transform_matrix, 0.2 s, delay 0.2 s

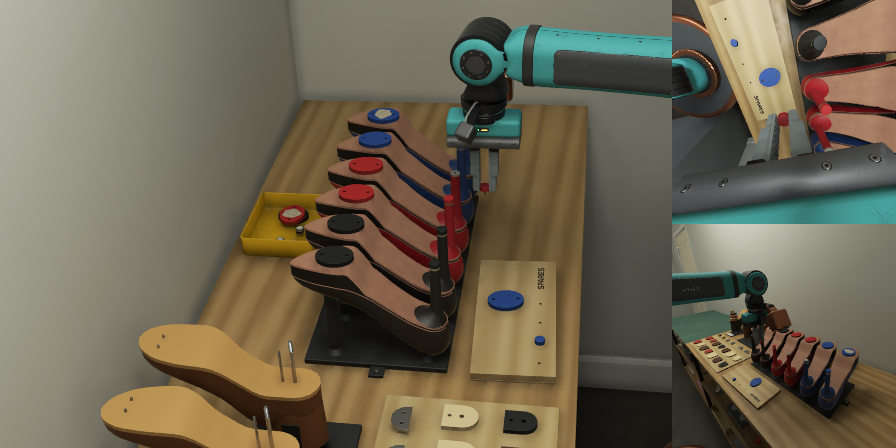R 563 -12 237, 0 1 -100, 99 13 0, 14. Base. Camera 216 1468 1174, 32 -77 -55, -94 -33 -8
matrix: -0.130 0.991 -0.001 0.563 0.991 0.131 0.007 -0.012 0.007 0.000 -1.000 0.237; gripper: 0.014
base: 0.000 0.000 0.000

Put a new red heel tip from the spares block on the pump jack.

matrix: -0.130 0.992 0.001 0.630 0.992 0.130 0.002 -0.101 0.002 0.001 -1.000 0.233; gripper: 0.000
